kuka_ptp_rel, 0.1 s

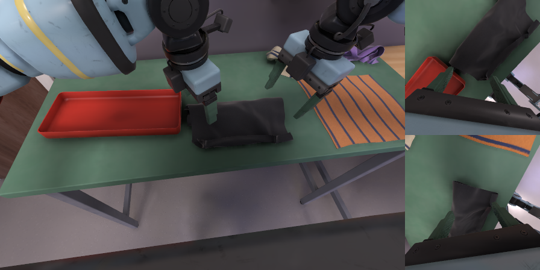R joints 146 53 -106 114 -76 79 -57, 486 -229 90, 7 13 -99, -90 -42 -12, 86. L joints 125 12 -80 95 88 -92 19, 491 -35 91, 9 -13 -99, -90 -43 -2, 86. Torso joints 313. Base. Head -7 56. Camera 213 -8 381, 55 -7 -83, -12 -99 0

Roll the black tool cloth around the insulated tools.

R: PTP_REL {A1 0.61, A2 -0.86, A3 -1.03, A4 -1.59, A5 1.30, A6 -0.55, A7 2.20}
R: GRIP(88.5)
L: PTP_REL {A1 -0.05, A2 -0.50, A3 0.12, A4 -1.75, A5 0.47, A6 -0.01, A7 -4.50}
L: GRIP(88.4)
SET_torso({t1 -1.1})
